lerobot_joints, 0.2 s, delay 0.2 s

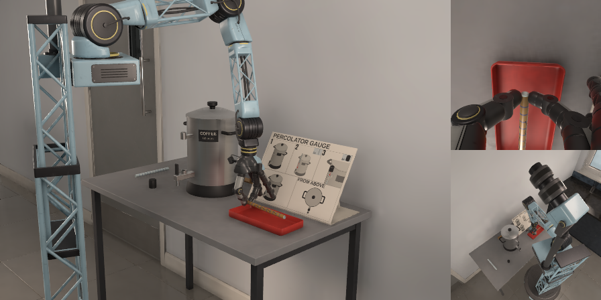R joints -16 78 -18 106 96 17 -109, 588 -12 828, -1 -1 -100, 91 40 -1, 7, tips 0 -18 175, 30 99 175, 0 13 177, -30 108 170. Torso joints 839. Base. Camera -147 -1867 1519, 32 92 -24, 94 -33 0
{"j1.pos": -15.8, "j2.pos": 77.7, "j3.pos": -18.0, "j4.pos": 105.7, "j5.pos": 96.4, "j6.pos": 17.3, "j7.pos": -108.9, "grip.pos": 5, "thumb_x.pos": 0.0, "thumb_y.pos": -17.8, "thumb_z.pos": 175.0, "index_x.pos": 30.3, "index_y.pos": 98.8, "index_z.pos": 175.3, "middle_x.pos": 0.0, "middle_y.pos": 12.5, "middle_z.pos": 177.0, "ring_x.pos": -30.3, "ring_y.pos": 107.7, "ring_z.pos": 170.4, "t1.pos": 839.1, "forward.pos": 0.0, "left.pos": 0.0, "turn_left.pos": 0.0}

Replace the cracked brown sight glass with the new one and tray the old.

{"j1.pos": -15.5, "j2.pos": 81.6, "j3.pos": -17.2, "j4.pos": 101.9, "j5.pos": 98.5, "j6.pos": 16.8, "j7.pos": -110.1, "grip.pos": 0, "thumb_x.pos": 0.0, "thumb_y.pos": -15.3, "thumb_z.pos": 174.0, "index_x.pos": 30.3, "index_y.pos": 99.2, "index_z.pos": 175.0, "middle_x.pos": 0.0, "middle_y.pos": 8.1, "middle_z.pos": 176.0, "ring_x.pos": -30.3, "ring_y.pos": 108.4, "ring_z.pos": 170.0, "t1.pos": 839.2, "forward.pos": -0.2, "left.pos": 0.0, "turn_left.pos": 0.0}
